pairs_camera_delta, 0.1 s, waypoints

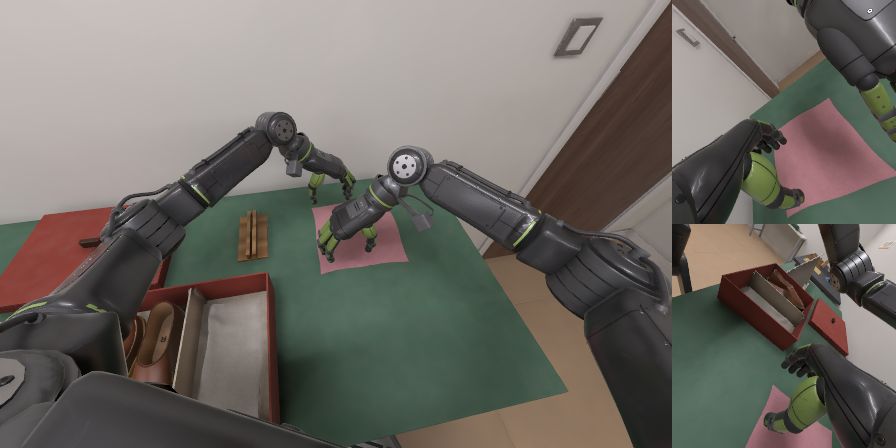R 29 59 579, 0 65 76, -97 19 -16, 70, tips 15 4 124, 21 89 125, 4 89 125, -13 89 121, -28 91 109. L -12 -69 688, 1 65 76, -97 19 -15, 70, tips 15 -4 124, 21 -89 125, 4 -89 126, -13 -90 122, -27 -89 109. Base. Head 14 49. Camera 618, 0 -65 -76

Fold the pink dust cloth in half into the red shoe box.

R: position x=+0 y=+0 z=-1 rotation rx=-0.3 ry=-0.1 rz=+0.3 grip=-1 thumb thumb_x=+0 thumb_y=+0 thumb_z=+0 index index_x=+0 index_y=+0 index_z=+0 middle middle_x=+0 middle_y=+0 middle_z=+0 ring ring_x=+0 ring_y=+0 ring_z=+0 little little_x=-1 little_y=+0 little_z=+0 | L: position x=+0 y=+0 z=+0 rotation rx=+0.1 ry=+0.3 rz=+0.4 grip=-1 thumb thumb_x=+0 thumb_y=-1 thumb_z=+0 index index_x=+0 index_y=+0 index_z=+0 middle middle_x=+0 middle_y=+1 middle_z=+0 ring ring_x=+0 ring_y=+0 ring_z=+0 little little_x=-2 little_y=-3 little_z=+0 | base forward=+68 left=+8 turn_left=-4.7 | head pan=-0.2 tilt=+0.0
